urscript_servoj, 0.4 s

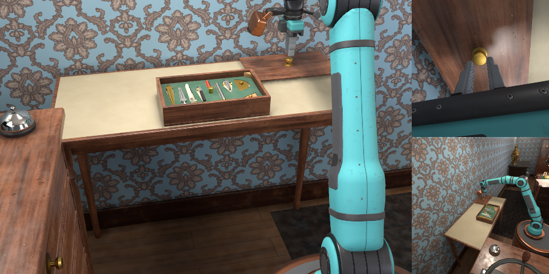R joints 27 25 82 0 74 -98, 797 -383 65, 0 0 -100, -94 33 0, 23. Camera -411 651 688, 74 -42 -53, -50 -87 -2
servoj([0.4797, 0.4276, 1.4240, 0.0006, 1.2900, -1.7099])
rq_move(202)

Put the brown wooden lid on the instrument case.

servoj([0.4800, 0.4384, 1.4460, 0.0009, 1.2585, -1.7104])
rq_move(159)
